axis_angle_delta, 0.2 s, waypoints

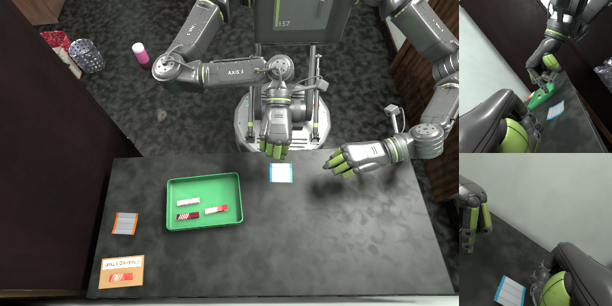R 528 -57 847, 41 -1 -91, 91 -4 41, 0, tips 21 44 80, 17 47 124, 6 44 74, -10 40 66, -23 39 60. L 538 68 826, 14 -59 -80, -19 78 -60, 0, tips 21 -44 80, 18 -48 125, 6 -43 74, -10 -40 67, -22 -39 60. Base. Camera 843 -110 1512, -44 -11 -89, -7 99 -9

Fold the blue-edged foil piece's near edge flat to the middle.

right position: 0.0 0.0 0.0; rotation: -0.71 -0.23 -0.67 0.1; thumb: -0.2 -0.7 2.7; index: -0.3 2.8 0.4; middle: 0.0 -0.1 0.0; ring: 0.0 0.0 0.1; little: 0.0 0.0 0.0
left position: 0.0 0.0 0.0; rotation: 0.96 0.26 0.11 0.1; thumb: 0.0 -0.1 0.0; index: 0.0 -0.1 0.0; middle: 0.0 0.0 0.0; ring: 0.0 0.0 0.0; little: 0.0 0.0 0.0
